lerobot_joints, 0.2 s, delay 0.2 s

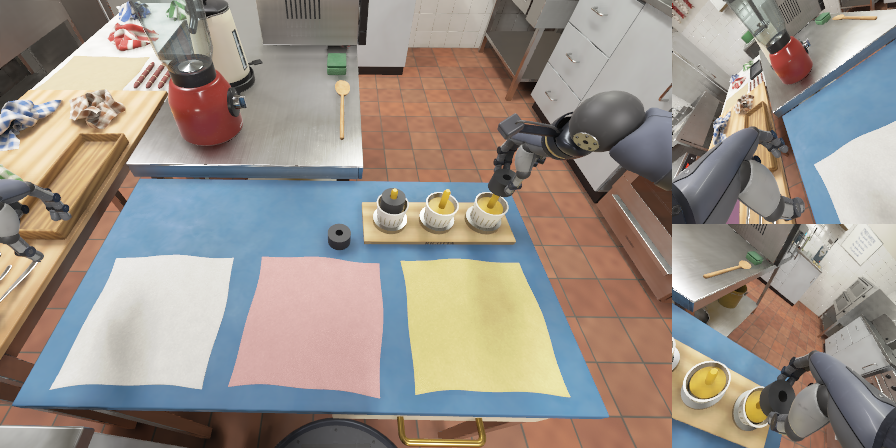R joints 76 66 -79 106 57 -65 50, 577 -332 1007, 0 0 -100, 100 -9 0, 41, tips 15 19 124, 24 75 125, 6 75 125, -10 42 56, -22 41 51. L joints 77 101 -82 119 73 -51 29, 434 470 1021, 0 0 -100, -100 -8 0, 66, tips 15 -6 125, 23 -87 125, 6 -88 126, -10 -40 66, -22 -39 60. Torso joints 734. Base. Head 0 52. Camera 126 0 1438, 62 0 -79, 0 -100 0
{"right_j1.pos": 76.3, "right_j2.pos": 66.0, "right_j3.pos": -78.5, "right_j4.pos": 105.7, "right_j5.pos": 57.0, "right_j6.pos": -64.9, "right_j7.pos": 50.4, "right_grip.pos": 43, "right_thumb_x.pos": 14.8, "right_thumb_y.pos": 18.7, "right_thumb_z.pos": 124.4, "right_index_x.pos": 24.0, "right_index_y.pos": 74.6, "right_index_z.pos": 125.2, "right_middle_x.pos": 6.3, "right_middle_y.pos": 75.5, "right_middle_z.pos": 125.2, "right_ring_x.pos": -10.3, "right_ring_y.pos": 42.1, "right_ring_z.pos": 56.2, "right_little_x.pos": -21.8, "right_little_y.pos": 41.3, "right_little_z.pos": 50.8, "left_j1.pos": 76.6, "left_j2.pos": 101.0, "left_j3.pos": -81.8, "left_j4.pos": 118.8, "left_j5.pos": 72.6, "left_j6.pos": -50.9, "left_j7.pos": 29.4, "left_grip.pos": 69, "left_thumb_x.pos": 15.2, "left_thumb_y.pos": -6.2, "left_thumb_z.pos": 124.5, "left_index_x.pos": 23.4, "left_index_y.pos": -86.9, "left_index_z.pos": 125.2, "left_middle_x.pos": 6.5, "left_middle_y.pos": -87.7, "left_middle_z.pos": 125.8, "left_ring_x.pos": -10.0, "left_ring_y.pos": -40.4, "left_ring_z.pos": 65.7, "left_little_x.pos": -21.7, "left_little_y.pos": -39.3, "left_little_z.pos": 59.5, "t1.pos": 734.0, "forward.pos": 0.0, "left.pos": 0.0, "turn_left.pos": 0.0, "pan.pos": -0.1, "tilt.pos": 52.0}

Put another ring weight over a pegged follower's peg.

{"right_j1.pos": 75.8, "right_j2.pos": 65.9, "right_j3.pos": -78.6, "right_j4.pos": 105.6, "right_j5.pos": 56.5, "right_j6.pos": -64.4, "right_j7.pos": 50.6, "right_grip.pos": 28, "right_thumb_x.pos": 17.1, "right_thumb_y.pos": 41.7, "right_thumb_z.pos": 119.2, "right_index_x.pos": 22.6, "right_index_y.pos": 63.2, "right_index_z.pos": 123.1, "right_middle_x.pos": 6.0, "right_middle_y.pos": 63.8, "right_middle_z.pos": 122.0, "right_ring_x.pos": -10.1, "right_ring_y.pos": 41.9, "right_ring_z.pos": 56.5, "right_little_x.pos": -21.1, "right_little_y.pos": 40.5, "right_little_z.pos": 51.4, "left_j1.pos": 76.6, "left_j2.pos": 101.1, "left_j3.pos": -81.9, "left_j4.pos": 118.8, "left_j5.pos": 72.6, "left_j6.pos": -50.8, "left_j7.pos": 29.4, "left_grip.pos": 69, "left_thumb_x.pos": 15.2, "left_thumb_y.pos": -6.3, "left_thumb_z.pos": 124.5, "left_index_x.pos": 23.4, "left_index_y.pos": -87.8, "left_index_z.pos": 125.1, "left_middle_x.pos": 6.4, "left_middle_y.pos": -87.8, "left_middle_z.pos": 125.8, "left_ring_x.pos": -10.0, "left_ring_y.pos": -40.4, "left_ring_z.pos": 65.6, "left_little_x.pos": -21.0, "left_little_y.pos": -39.3, "left_little_z.pos": 58.9, "t1.pos": 734.2, "forward.pos": 0.0, "left.pos": 0.0, "turn_left.pos": 0.0, "pan.pos": -0.1, "tilt.pos": 51.8}
